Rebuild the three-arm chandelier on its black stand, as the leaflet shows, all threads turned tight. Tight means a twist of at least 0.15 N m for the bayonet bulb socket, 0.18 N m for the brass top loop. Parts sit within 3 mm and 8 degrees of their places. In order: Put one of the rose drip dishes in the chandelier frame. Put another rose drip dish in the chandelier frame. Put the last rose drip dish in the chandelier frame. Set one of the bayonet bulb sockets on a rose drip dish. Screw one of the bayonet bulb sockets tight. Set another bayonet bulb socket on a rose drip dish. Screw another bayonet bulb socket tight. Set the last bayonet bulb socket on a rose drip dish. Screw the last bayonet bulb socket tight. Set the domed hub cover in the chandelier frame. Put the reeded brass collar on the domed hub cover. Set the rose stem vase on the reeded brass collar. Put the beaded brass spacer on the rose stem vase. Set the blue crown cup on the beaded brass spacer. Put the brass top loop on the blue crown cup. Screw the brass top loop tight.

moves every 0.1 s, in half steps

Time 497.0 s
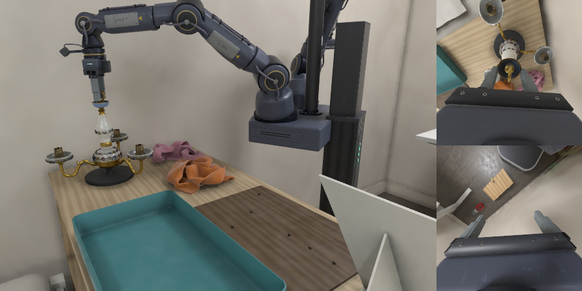C517 R632523661500600500400500502110e619442588 L400537510500600500491500600050e478473506

L502496501500470500500
L502496501500428500500
L503498503499402502500
L503498500499396502500
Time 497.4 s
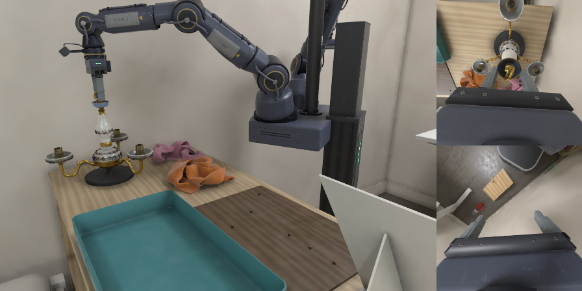C517 R632523661500600500400500502110e619442588 L400536510500600499441500580050e479472507

L503498500502396501500
L503498500502394501500
L503498500500394500500
L502496501500396500500
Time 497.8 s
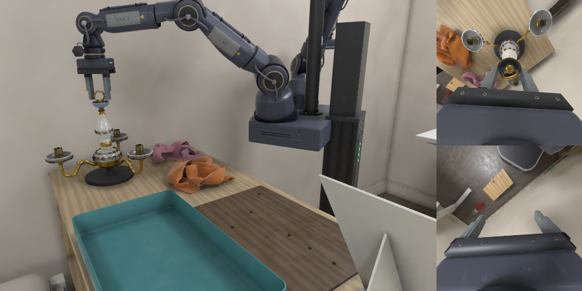C517 R632523661500600500400500502110e619442588 L400536510500600500401500515050e479471509

L502498501500396500500
L503498500500394500500
L503498500500396500500
L503498500500396500500
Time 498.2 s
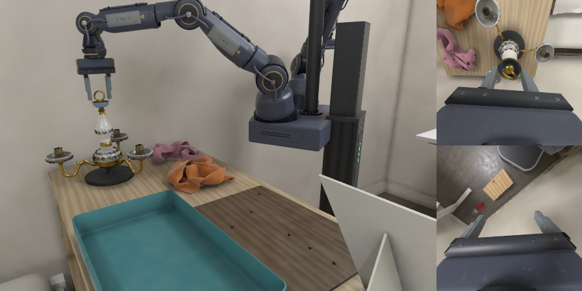C517 R632523661500600500400500502110e619442588 L400536510500600500419500441050e479470512

L502498501500394500500
L503498500502394501500
L503498500502394501500
L503498500500396500500
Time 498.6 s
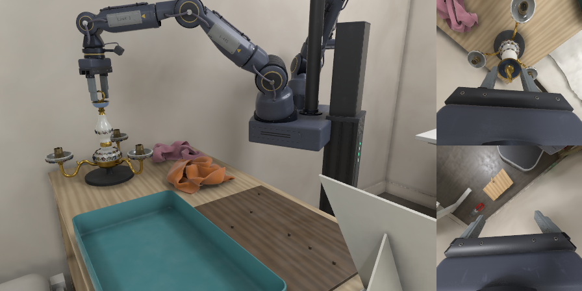C517 R632523661500600500400500502110e619442588 L400536510500600500485500401050e479469515

L502498501500428500500
L502498501500466500500
hold
hold
L503498500500502500460
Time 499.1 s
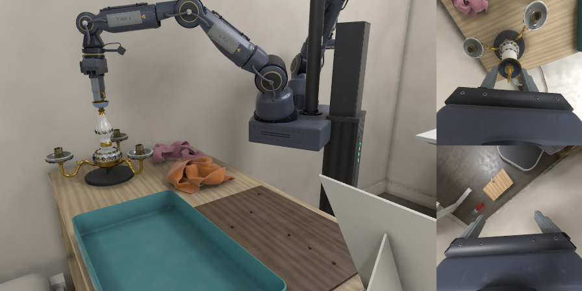C517 R632523661500600500400500502110e619442588 L400536510500600500509500400050e478470516

L503498500500502500460
L503498500500500500460
hold
L503498500500500500463
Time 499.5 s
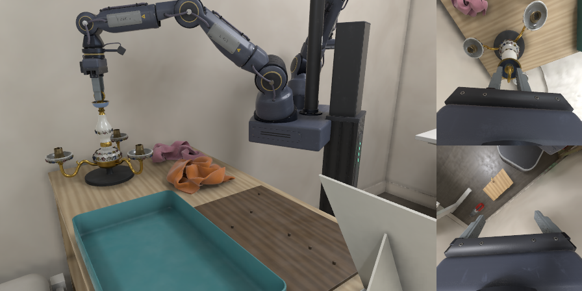C517 R632523661500600500400500502110e619442588 L400536510500600500509500400022e478470516

hold
hold
hold
hold
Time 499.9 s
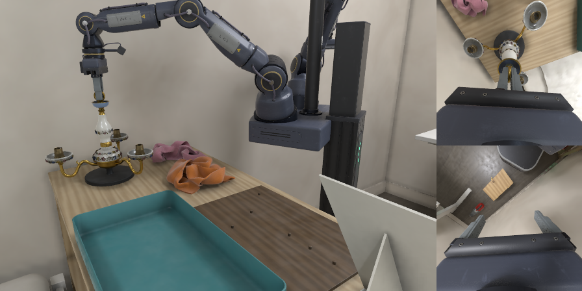C517 R632523661500600500400500502110e619442588 L400536510500600500509500400006e478470516

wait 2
L502498501500502500500
L502498501500506500500
L502498501500526500500
L503498500500554500500
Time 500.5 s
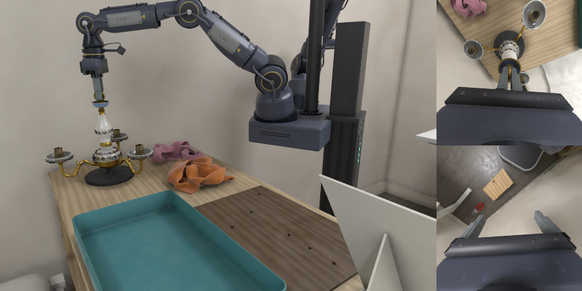C517 R632523661500600500400500502110e619442588 L400536510500600500501500400006e478470516

L503498500500570500500
L502498501500574500500
L502498501500554500500
L502498501500524500500
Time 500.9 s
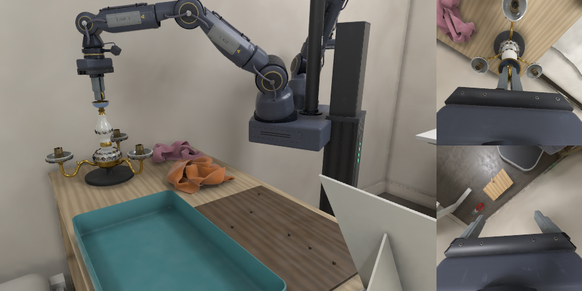C517 R632523661500600500400500502110e619442588 L400536510500600500456500410006e478470514

L502498501499508502500
hold
hold
L502498501500504500524
hold
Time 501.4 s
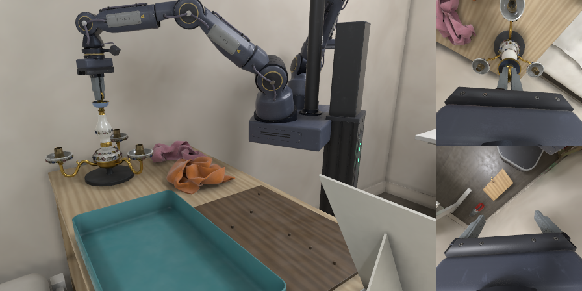C517 R632523661500600500400500502110e619442588 L400536510500600500454500411006e478470514

L502498501499502502500
hold
hold
hold
hold
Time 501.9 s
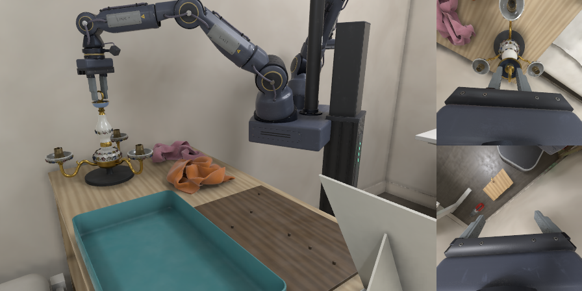C517 R632523661500600500400500502110e619442588 L400536510500600500453499412030e478470514

hold
hold
L503478500
L503458500
L505436497
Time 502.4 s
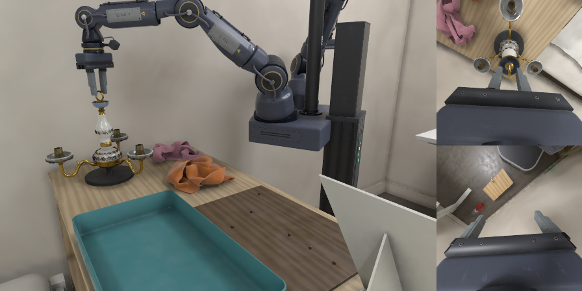C517 R632523661500600500400500502110e619442588 L400531510500600500453499412030e479469514

L510430488501500498512
L523446457
L540474424500500500524
L548486405
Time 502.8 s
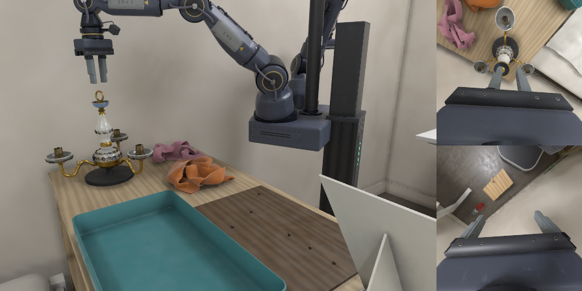C517 R632523661500600500400500502110e619442588 L406522499500600500453500412034e483466511

L552488400500500500536
L552490400
L551490402500500500521
L547492409
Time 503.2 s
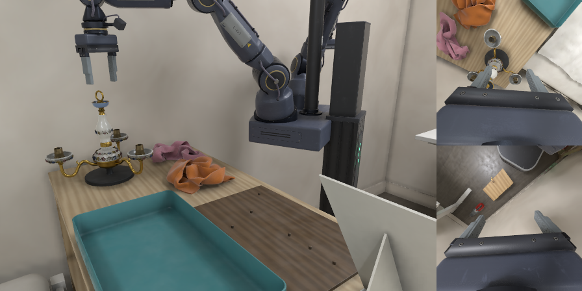C517 R632523661500600500400500502110e619442588 L417520477500600500453500412076e491460502

L541492420500500500504
L531492438
L522494458
L511498483
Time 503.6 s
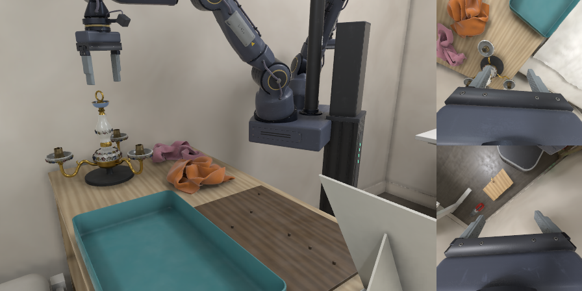C517 R632523661500600500400500502110e619442588 L423519465500600501453500412080e494460497

hold
hold
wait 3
L500498503
hold
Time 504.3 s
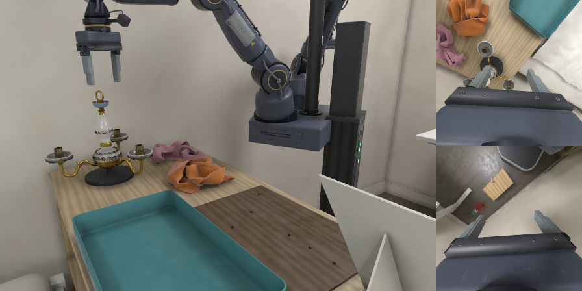C517 R632523661500600500400500502110e619442588 L423519465500600500453500412080e494460497

hold
hold
hold
hold
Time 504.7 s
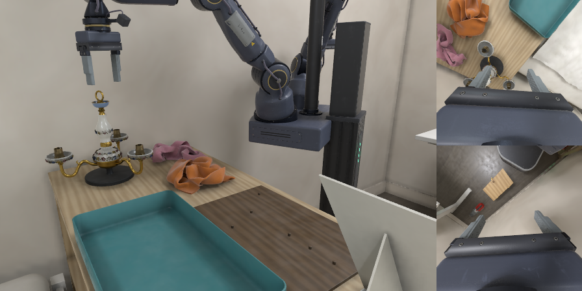C517 R632523661500600500400500502110e619442588 L423519465500600500453500412080e494460497

hold
hold
hold
hold
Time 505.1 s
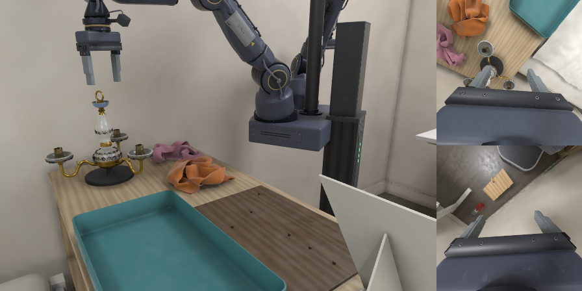C517 R632523661500600500400500502110e619442588 L423519465500600500453500412080e494460497

done
